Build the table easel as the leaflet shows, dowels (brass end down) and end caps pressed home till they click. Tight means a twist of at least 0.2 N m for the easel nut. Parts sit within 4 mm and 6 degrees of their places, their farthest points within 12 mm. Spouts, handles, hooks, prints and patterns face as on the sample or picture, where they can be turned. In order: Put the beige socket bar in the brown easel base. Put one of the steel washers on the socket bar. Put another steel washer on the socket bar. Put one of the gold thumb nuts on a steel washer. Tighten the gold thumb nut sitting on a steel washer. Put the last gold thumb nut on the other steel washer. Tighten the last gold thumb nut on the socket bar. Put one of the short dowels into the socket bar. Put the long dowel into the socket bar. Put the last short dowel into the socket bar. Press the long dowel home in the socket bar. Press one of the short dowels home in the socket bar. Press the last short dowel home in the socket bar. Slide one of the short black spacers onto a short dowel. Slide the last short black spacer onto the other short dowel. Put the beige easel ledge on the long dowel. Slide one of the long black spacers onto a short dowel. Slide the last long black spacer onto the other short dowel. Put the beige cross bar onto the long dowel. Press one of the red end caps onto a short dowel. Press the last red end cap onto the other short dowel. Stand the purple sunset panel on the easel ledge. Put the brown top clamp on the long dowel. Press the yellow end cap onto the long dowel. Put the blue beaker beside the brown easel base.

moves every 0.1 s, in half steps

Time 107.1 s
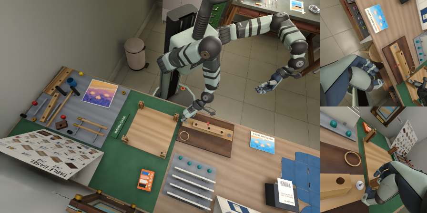C566 R553721329500600494411497455019t514517591i514561592m505536562r492534555e556613367 L648680358407529477466409524019t512477605i518445605m503445605r490444602e676640445

R497458501
R497470501
R497484501
R498494499
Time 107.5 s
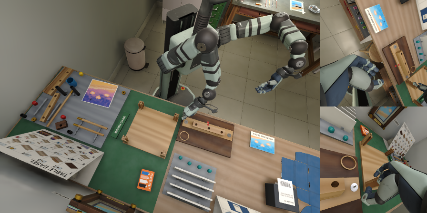C566 R553714329500600494411497455019t514517591i514561592m505536562r492534555e552609371 L648680358407529477466409524019t512477605i518445605m503445605r490444602e676640445

R498498499
hold
hold
B502504500
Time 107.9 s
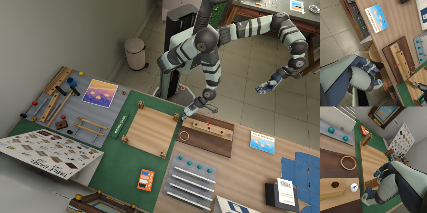C566 R553714329500600494411497455019t514517591i514561592m505536562r492534555e552609371 L648680358407529477466409524019t512477605i518445605m503445605r490444602e676640445

B507514501
B514528502
B519541504
B523550504
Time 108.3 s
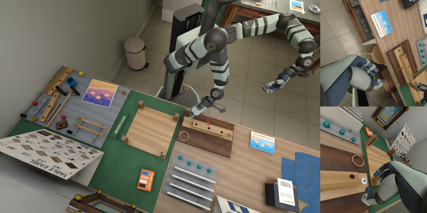C566 R568714330500600495411498454019t514517591i514561592m505536562r492534555e564609373 L662680360407529477465409524019t512477605i518445605m503445605r490444602e687640447

B525553505
B525552504
B522545504
B517535503
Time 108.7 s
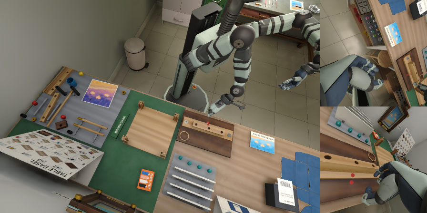C566 R593714334500600494412497453019t514517591i514561592m505536562r492534555e589609376 L688680365407528475466409524019t512477605i518445605m504445605r490444602e711640452

B511523502
hold
hold
hold
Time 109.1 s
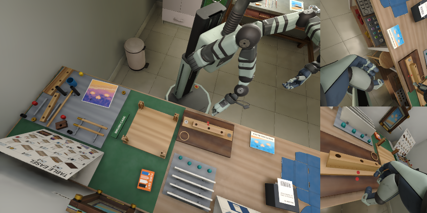C566 R597714335500600494412497453019t514517591i514561592m505536562r492534555e595609377 L691680366408529475465409524019t512477605i518445605m503445605r490444602e717640454

hold
hold
hold
hold
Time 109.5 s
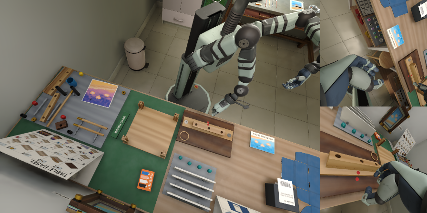C566 R597714334500600494412497453019t514517591i514561592m505536562r492534555e595609377 L691680366407529475466409524019t512477605i518445605m503445605r490444602e717640454

hold
hold
hold
hold
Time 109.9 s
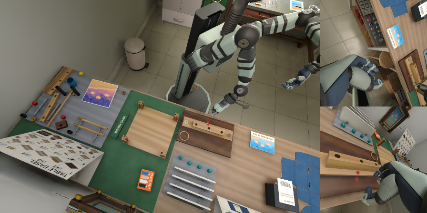C566 R597714335500600494412497453019t514517591i514561592m505536562r492534555e595609377 L691680366407529475465409524019t512477605i518445605m503445605r490444602e717640454

Rt500499501i500502502m500500501
Rt501495508i500508509m500500511
Rt502485513i501518513m499513531
Rt500478512i505521511m499540541
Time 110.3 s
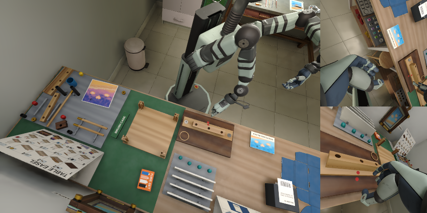C566 R597714335500600494412497453036t515508601i514575603m504540582r492534555e595609377 L691680366407529475465409524019t512477605i518445605m503445605r490444602e717640454

Rt499479506i506518504m500551532
Rt499486500i505508500
Rt499493499i503504499m501521501
Rt499497499m501508499
